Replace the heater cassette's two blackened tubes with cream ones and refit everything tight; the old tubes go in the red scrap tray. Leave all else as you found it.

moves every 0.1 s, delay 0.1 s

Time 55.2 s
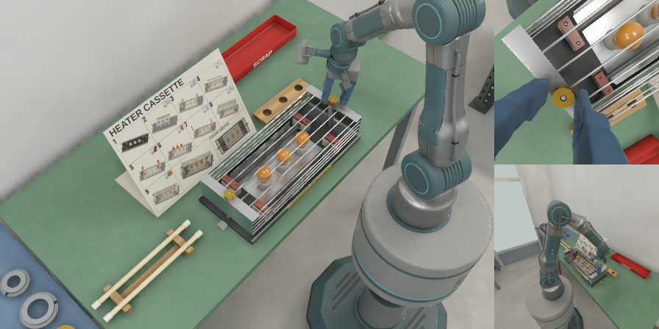C554 R557805528488599502402488518038e599674468

R506498508500561500500
R507499506500560500500
R508499504501560500500
R510499502501560500500
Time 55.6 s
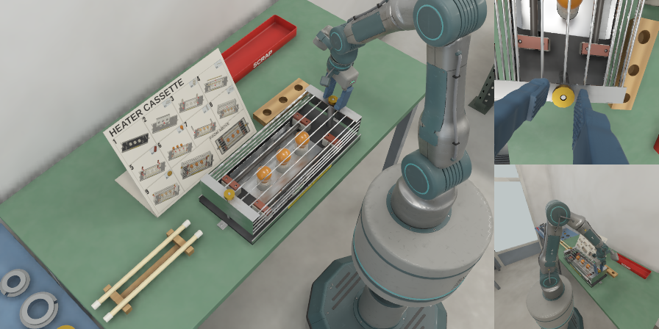C554 R560805532494599511459488590038e599674466

R510499501500560500500
R510499499500560500500
R510500496500561500500
R507501494500551499481
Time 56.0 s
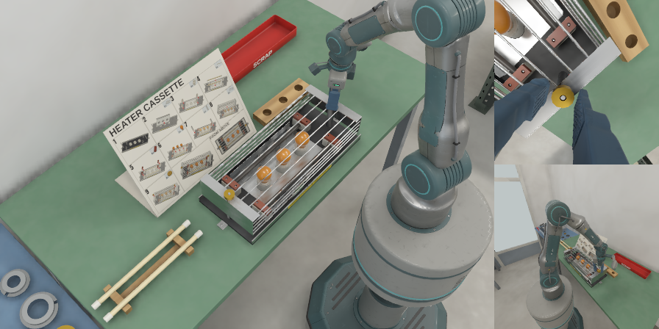C554 R564805531504599512541488590038e598674467

R503501494500529499500
R498500496500498500500
R496499499500466500500
R494499500500446500500
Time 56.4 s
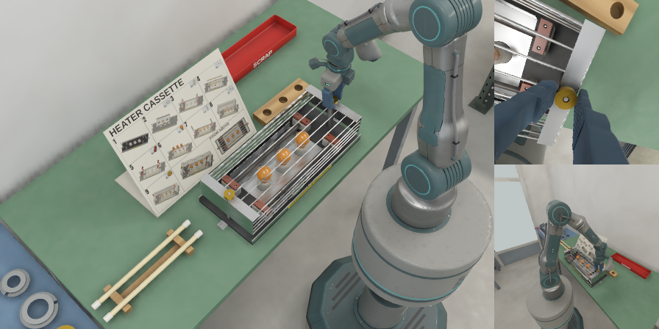C554 R564805530506599511554487583028e597674467

R493499499500439499500
R493499498500439499500
R493499496500440499500
R494499495500442500500
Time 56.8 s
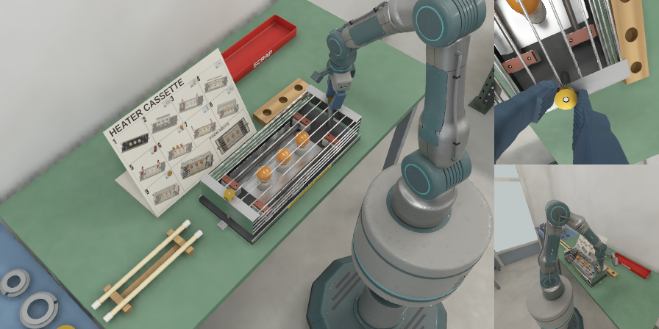C554 R560805531496599512466487593028e599674466

R495499493500442500500
R496499492500442500500
R498499491500440500500
R499499491500438499500
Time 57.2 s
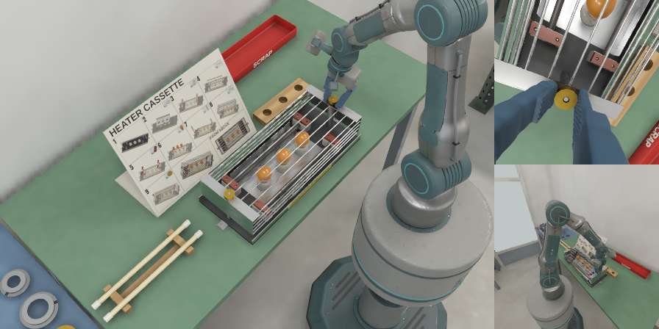C554 R558805529489599506413487548028e599674466

R501499490500437499500
R503499490500436499500
R505499491499436499500
R506499492499436499500
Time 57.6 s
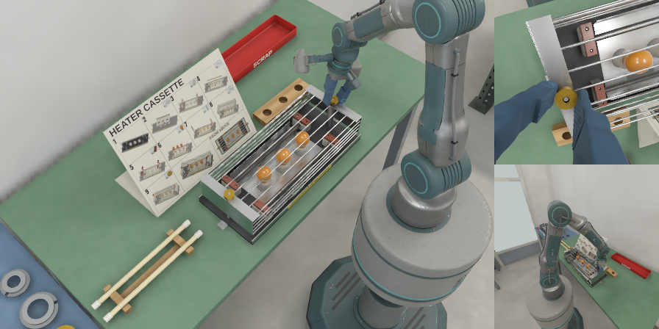C554 R558805526488599496408488464028e599675468

R508499493500437500500
R508499495500437500500
R509499497500436499500
R510499498500436499500
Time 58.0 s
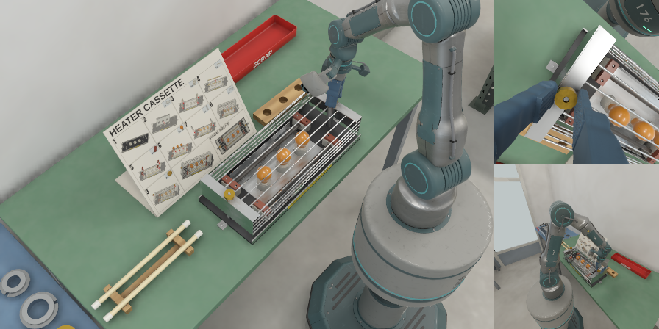C554 R561805523498599488480488403028e597676471

R509499500500437499500
R509499502500437499500
R508499504500437499500
R507499505500437499500
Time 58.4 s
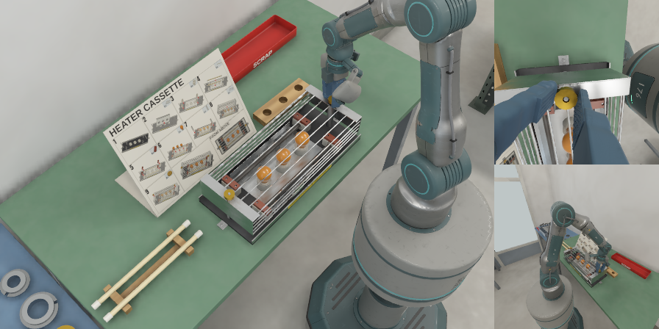C554 R564805524508599490563488424028e596676471

R505499506500438499500
R503499507501438499500
R501499507501438500500
R500499506501440500500
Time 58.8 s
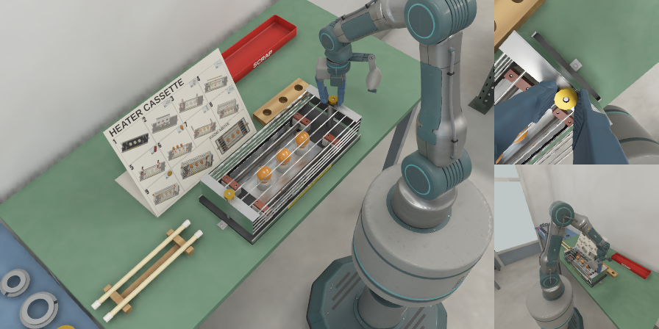C554 R565805527512599500599488500028e596675470

R499499504500459499500
hold
hold
R500499499501500500500
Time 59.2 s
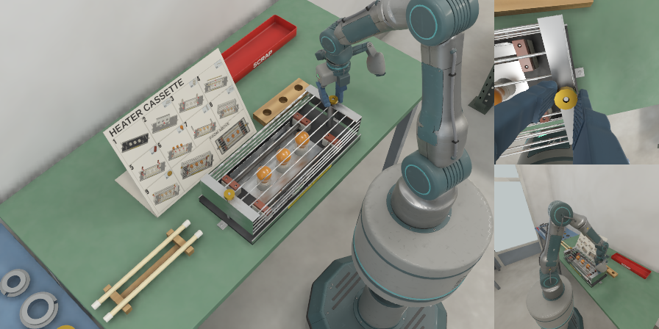C554 R565805529511599504593488536028e596675469

hold
hold
R501498499500500500510
R503498499500504500500
R505497496500525500500
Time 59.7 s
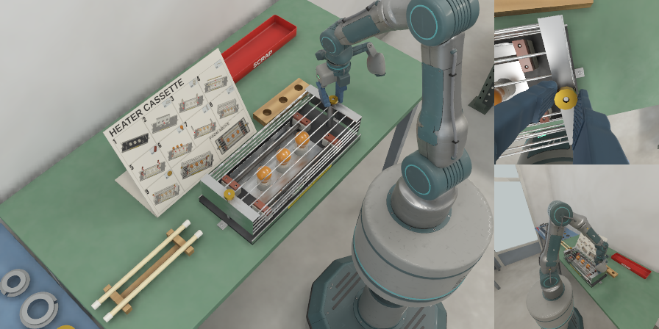C554 R565805529511599504593488536028e596675469

R505496492500548500500
R502497489500560500500
R499499489500562500500
R496499489499563500500
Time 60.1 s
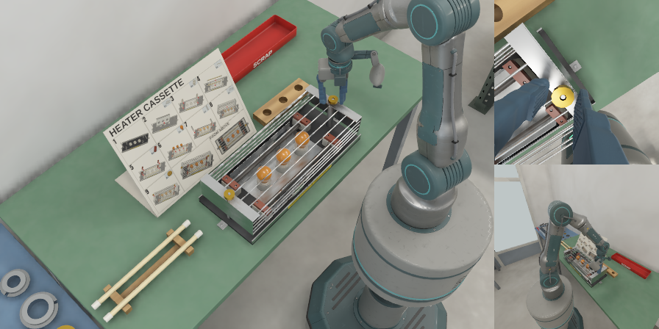C554 R566804526512599498598488482038e596675469

R494499491499563500500
R492499493500563500500
R491499494500562501500
R490499496500562501500
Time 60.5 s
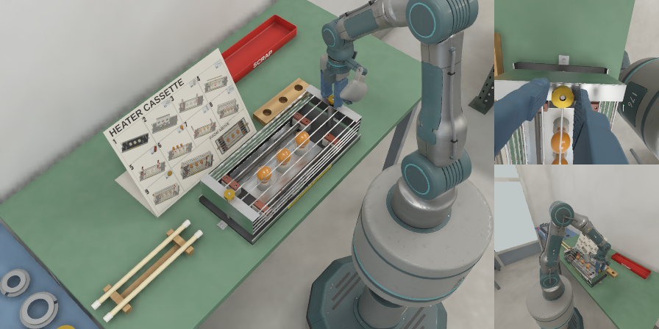C554 R564804523507599490548487413038e596675470

R490499498500562501500
R490499501500563501500
R491499503500563501500
R492499506500562501500
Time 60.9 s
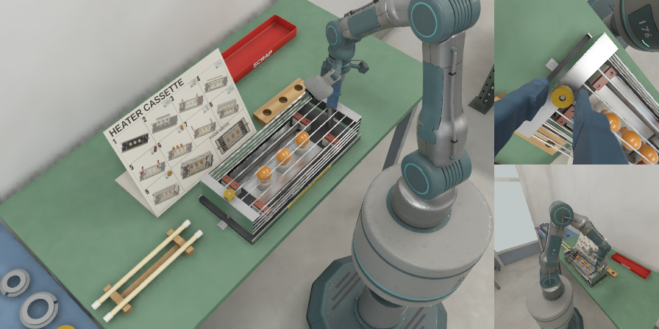C554 R560804522496599488463488408038e597675470

R494499507500562501500
R496498509500562501500
R498498509501563501500
R500499510501563500500
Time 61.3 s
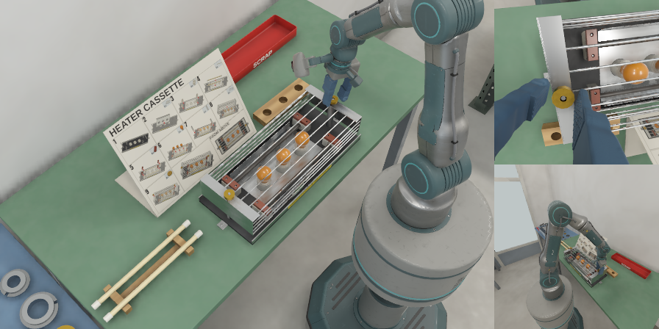C554 R557804526488599497403488481038e599674468

R502499509501562500500
R504498509501561501500
R506498507501560501500
R508499505500560500500
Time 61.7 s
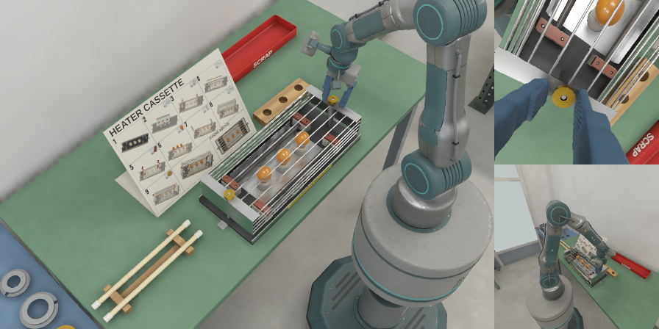C554 R558804530489599506417488554038e599674467

R509499504500560500500
R510499502500560500500
R510499500500560500500
R510500497500560500500
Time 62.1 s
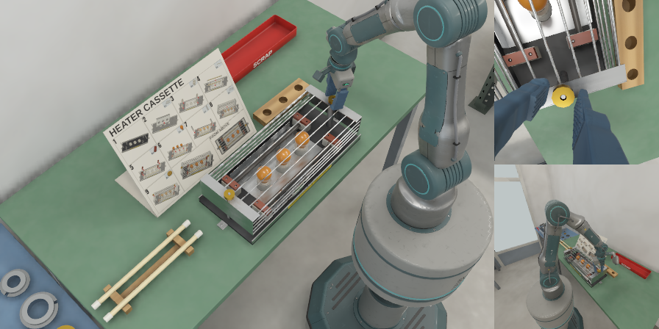C554 R561804532497599512485488598038e599674466

R509501495500561499481
R506501494500545499500
R501500495
R497499497500487500500
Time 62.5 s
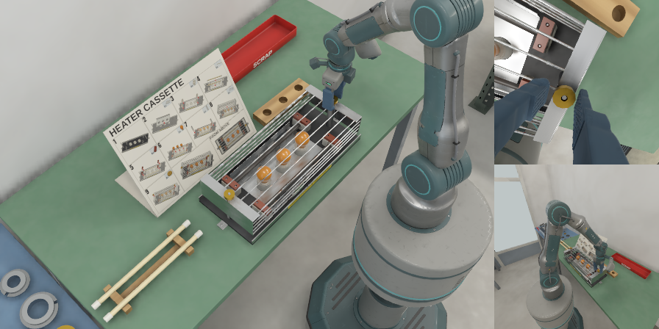C554 R564805531507599510559487580035e597674467

R495499500500459500500
R493499500500443500500
R492499499500439500500
R493499497500439500500
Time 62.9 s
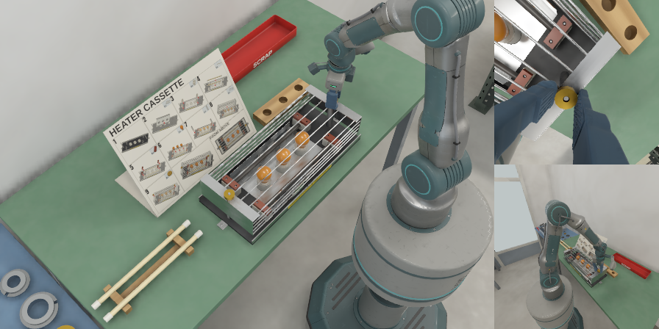C554 R563805531502599512521487597028e598674466

R493499496500441500500
R494499494500442500500
R495499493500442500500
R497499492500441500500
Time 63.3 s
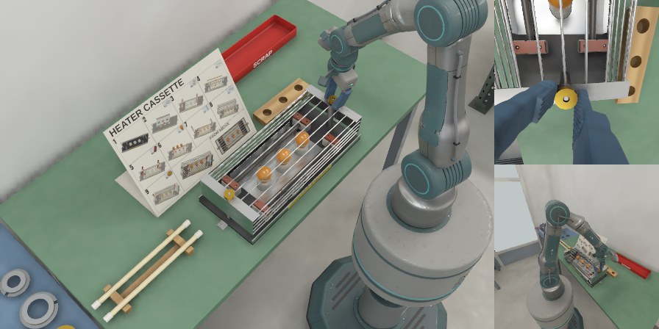C554 R559805530492599510443488581028e599674466

R498499491500439500500
R500499490501437500500
R502499490500437500500
R503499490500437499500
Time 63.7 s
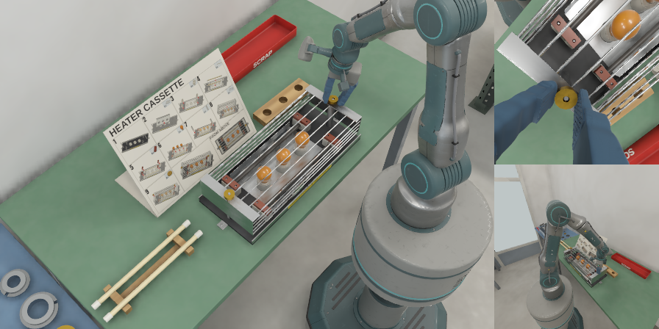C554 R558805528487599501401487511028e599674467

R505499491500436499500
R507499492500436499500
R508499493500436499500
R509499495500437499500
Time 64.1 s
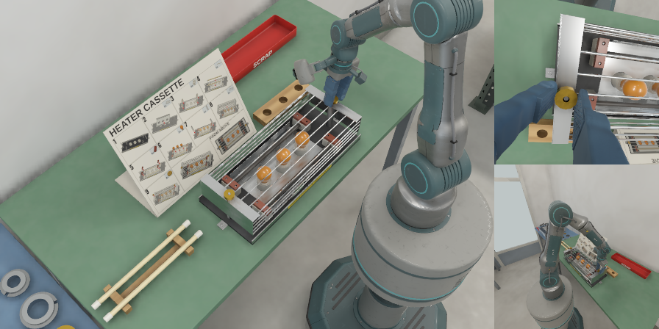C554 R559805525491599491429488431028e598675470

R510499497500437499500
R510499498500436499500
R510499500500436499500
R509499502500437499500
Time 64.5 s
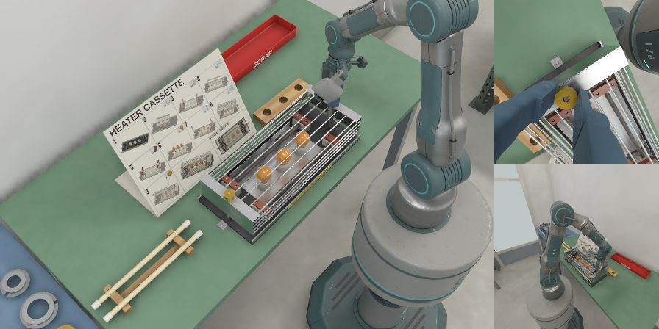C554 R562805523501599488508488401028e597676471

R508499504500437499500
R507499505500437499500
R505499506500437499500
R503499507500438499500
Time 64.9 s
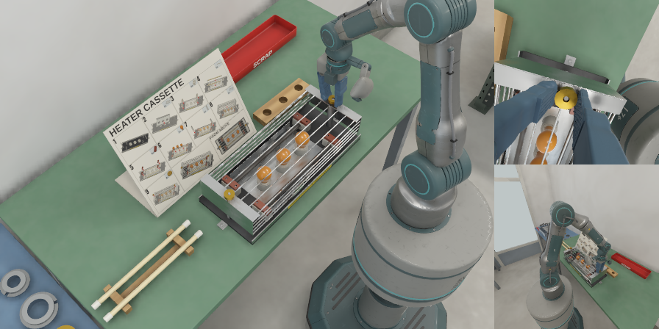C554 R565805525510599493582488445028e596676471

R501499507501438499500
R500498506501445500500
R500497503501467500500
R500496501501488500500
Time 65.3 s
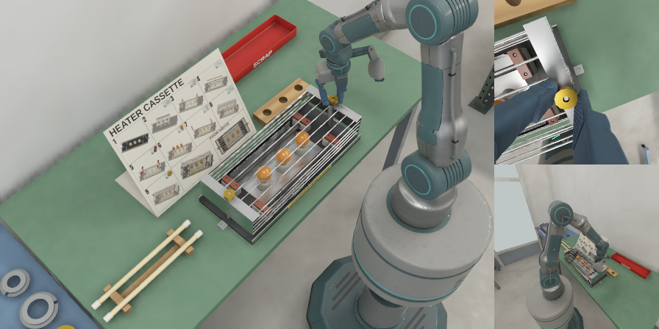C554 R565805528512599503596488526028e596675469

hold
R500498499500500500500
hold
hold
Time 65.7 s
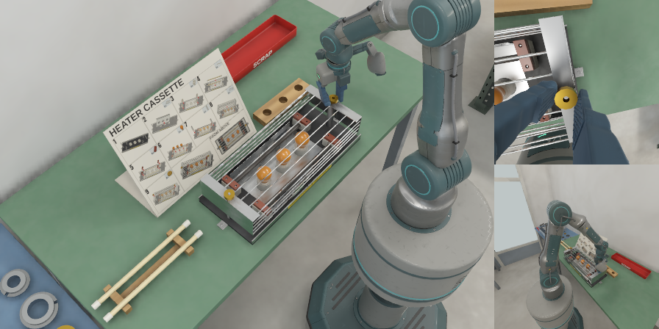C554 R565804528512599505593487536028e596675468

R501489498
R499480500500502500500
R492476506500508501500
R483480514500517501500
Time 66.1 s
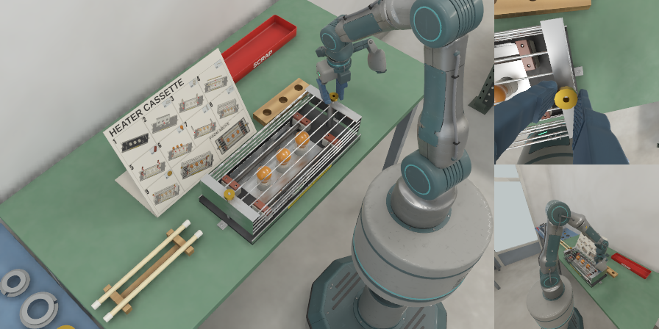C554 R565801529511599505593488535028e598674466

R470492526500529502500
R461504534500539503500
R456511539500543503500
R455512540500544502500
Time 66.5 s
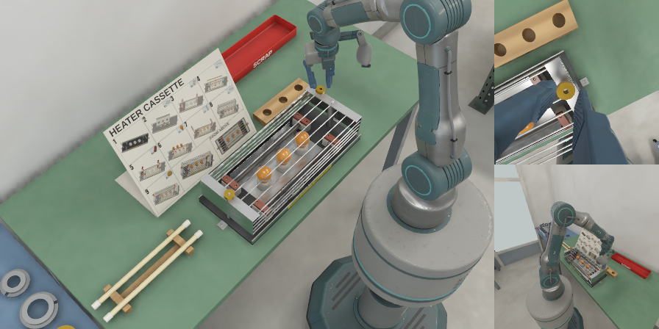C554 R554797538511599501599489499027e592678474

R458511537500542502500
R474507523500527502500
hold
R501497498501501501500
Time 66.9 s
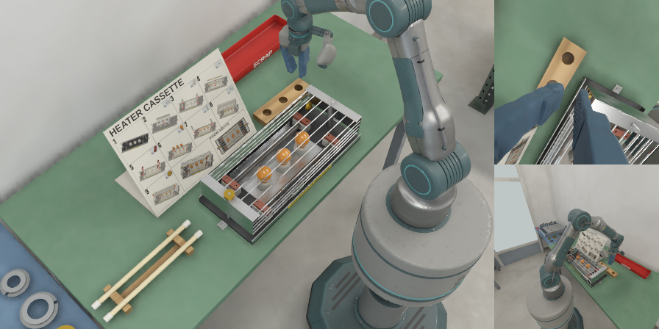C554 R538802553509599495584490447019e580688489

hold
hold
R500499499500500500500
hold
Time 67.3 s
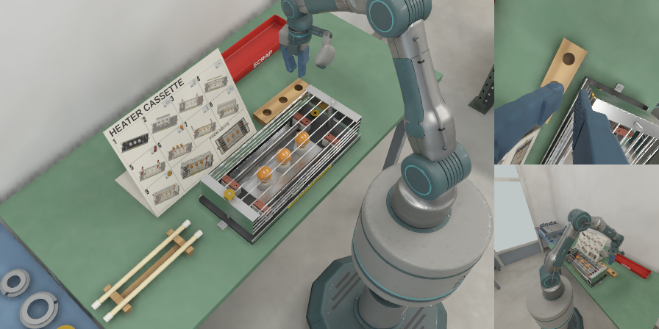C554 R538801552508600495584491446019e581687489

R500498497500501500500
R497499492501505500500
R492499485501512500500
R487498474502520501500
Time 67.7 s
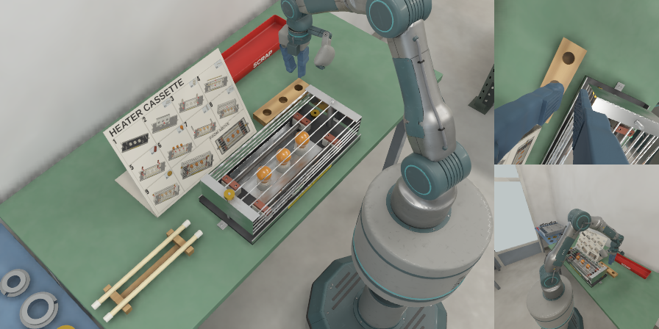C554 R538801551508600495582491444019e580687488

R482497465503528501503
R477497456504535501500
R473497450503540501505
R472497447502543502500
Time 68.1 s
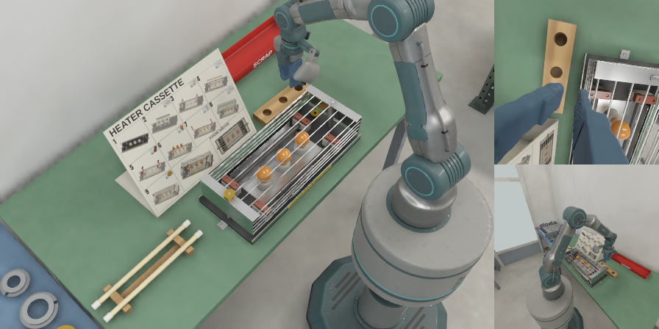C554 R529801536506600498551495414024e579683478

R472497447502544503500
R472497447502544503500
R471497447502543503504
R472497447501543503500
